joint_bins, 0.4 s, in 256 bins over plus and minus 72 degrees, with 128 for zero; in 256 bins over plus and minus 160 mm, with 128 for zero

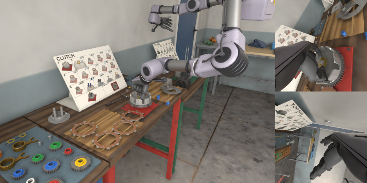R joints 71 -4 17 104 97 -152, 643 -365 338, -59 -67 -45, 68 -71 16, 96, tips 15 -12 123, 26 105 124, 5 106 125, -16 106 122, -40 102 103. L joints -29 35 112 40 -40 -33, 339 386 57, 15 15 -98, -80 60 -3, 18, tips 16 -24 109, 23 -68 110, 5 -45 65, -12 -42 58, -28 -39 52. Torso joints 599. Base. Camera -244 1084 492, 60 -70 -40, -75 -66 2

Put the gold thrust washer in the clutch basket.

128 128 127 128 128 128 255 128 128 128 128 128 128 128 128 128 128 128 128 128 128 128 128 128 128 128 128 128 59 128 131 128 128 125 128 128 128 128 128 128 128 128 128 128 128 128 128 128
